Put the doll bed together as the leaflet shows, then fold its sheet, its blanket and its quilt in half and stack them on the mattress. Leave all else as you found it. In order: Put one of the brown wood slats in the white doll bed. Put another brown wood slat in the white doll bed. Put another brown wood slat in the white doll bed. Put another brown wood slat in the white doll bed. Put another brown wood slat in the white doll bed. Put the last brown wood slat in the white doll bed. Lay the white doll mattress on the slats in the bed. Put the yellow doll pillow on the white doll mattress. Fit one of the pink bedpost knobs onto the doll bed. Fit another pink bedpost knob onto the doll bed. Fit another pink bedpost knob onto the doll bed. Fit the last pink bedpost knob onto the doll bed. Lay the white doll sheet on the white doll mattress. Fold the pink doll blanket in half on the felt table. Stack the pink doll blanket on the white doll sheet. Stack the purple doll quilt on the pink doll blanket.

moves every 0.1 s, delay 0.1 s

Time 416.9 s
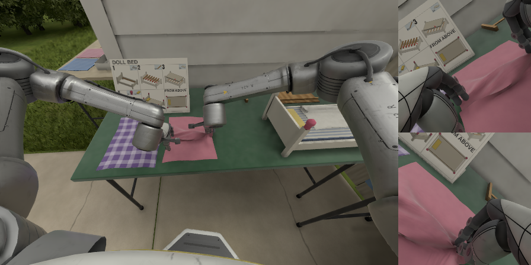C548 R510629369507600503495497600000t518549632i525558635m506555634r489551631e581535326 L464630352506599513506513401060t512487634i525412635m506412635r489411631e389537325 E506548

Rt503526486 L502509492
Rt503526486 L501508495
Rt503526486 L501506497
Rt503526486 L501504498
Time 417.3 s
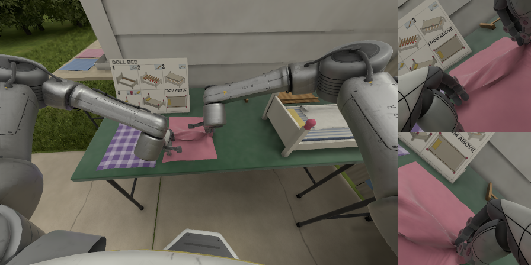C548 R510630369507600503495497600000t518549632i525558635m506555634r489551631e581535326 L465635349505599515506514401060t512487634i525412635m506412635r489411631e391542326 E506548

Rt503526486
Rt503526486 L501503499
Rt503526486 L501503498
Rt503526486 L502502496t500501499
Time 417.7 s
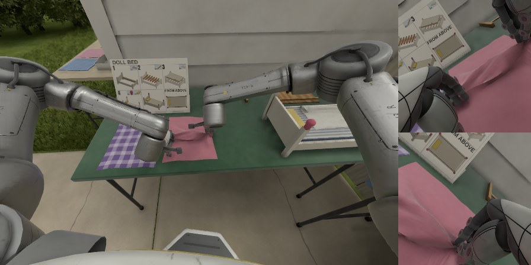C548 R510630369507600503495497600000t518549632i525558635m506555634r489551631e581535326 L465635349505599514505514401058t513486634i525412635m506412635r489411631e391542327 E506548

Rt503526486 L503502493
Rt503526486 L504502490
Rt503526486 L505501488t499505500
Rt503526486 L505501487t499507501
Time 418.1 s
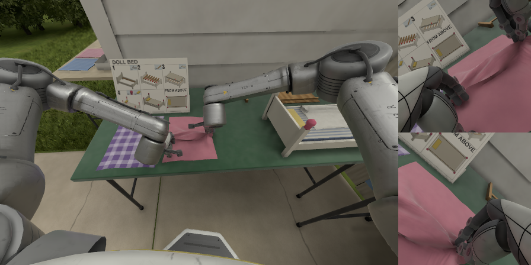C548 R510630369507600503495497600000t518549632i525558635m506555634r489551631e581535326 L466636346505599514505514401054t513482633i525412635m506412635r489411631e392543327 E506548

Rt503526486 L504501487t499508501
Rt503526486 L504501488t498510501
Rt503526486 L503501491t498511501
Rt503526486 L502501494t498512501
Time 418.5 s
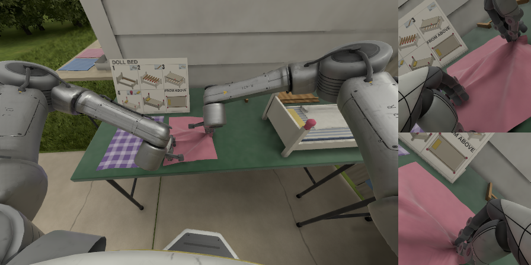C548 R510630369507600503495497600000t518549632i525558635m506555634r489551631e581535326 L467636342505599515506514401054t513482633i525412635m506412635r489411631e393545328 E506548

Rt503526486 L501499496t498512501
Rt503526486 L501496497t498513500
Rt503526486 L500493499t498511500
Rt503526486 L499489503499500500500t500503500
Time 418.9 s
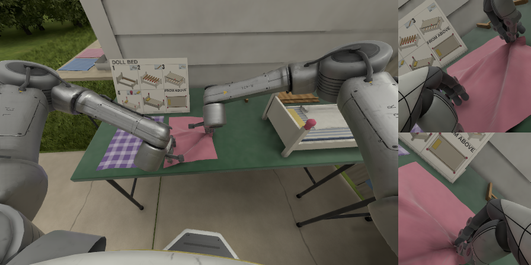C548 R510630369507600503495497600000t518549632i525558635m506555634r489551631e581535326 L467635341505599514506514401063t512491634i525412635m506412635r489411631e394545328 E506548

Rt503526486 L498487509498500500500t501495500
Rt503526486 L496487514498500500500t501492500
Rt503526486 L495488516497500500500
Rt503526486 L495488519497500500500
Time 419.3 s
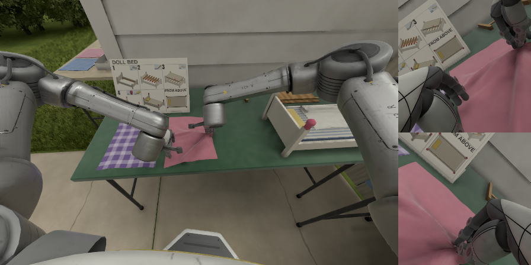C548 R510630369507600503495497600000t518549632i525558635m506555634r489551631e581535326 L466630344505599512505512401062t512490634i525412635m506412635r489411631e391540327 E506548

Rt503526486 L495489520497500500500
Rt503526486 L496490520497500500500
Rt503526486 L498492519497500500500
Rt503526486 L499493519
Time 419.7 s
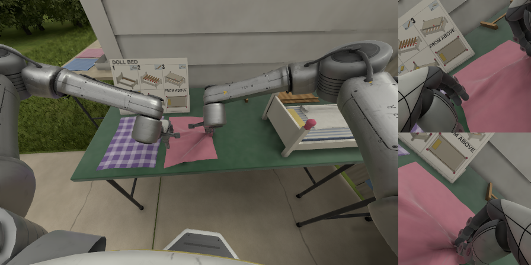C548 R510630369507600503495497600000t518549632i525558635m506555634r489551631e581535326 L464626353505600507505507400060t512487634i525412635m506412635r489411631e387533323 E506548

Rt503526486 L499495517499500500500e502493500
Rt503526486 L499496514498500500500
Rt503526486 L500496510
Rt503526486 L500497506
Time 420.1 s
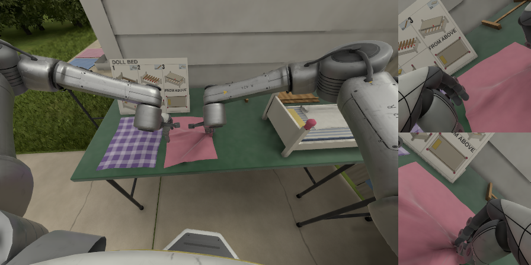C548 R510630369507600503495497600000t518549632i525558635m506555634r489551631e581535325 L463624361505600503506503400060t512487634i525412635m506412635r489411631e387530323 E506548

Rt503526486
Rt503526486
Rt503526486 L501499499
Rt503526486
Rt503526486 L501500499t500498500i500502500m500502500r500502500
R501499499500500501500t503526486 L501502501t500497500m500501500
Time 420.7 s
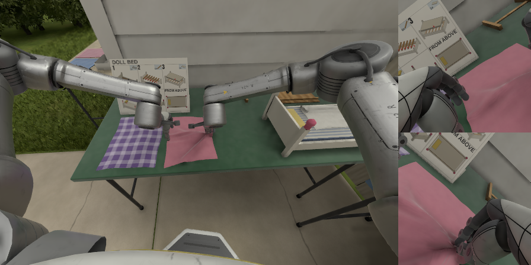C548 R510629369507600503495497600000t518549632i525558635m506555634r489551631e581535326 L463624363505600503505503400059t512487634i525412635m506412635r489411631e387529323 E506548

R501499499500500502500t503526486 L501506503500500499500t500501500i500501500r500501500
R501499499500500502500t503526486 L502509504t500500499r500501500
R501499499500500502500t503526486 L502511504500500499500t500493499i500504500m500502500
Rt503526486 L502512505500500499500t500498500i500501500m500501500
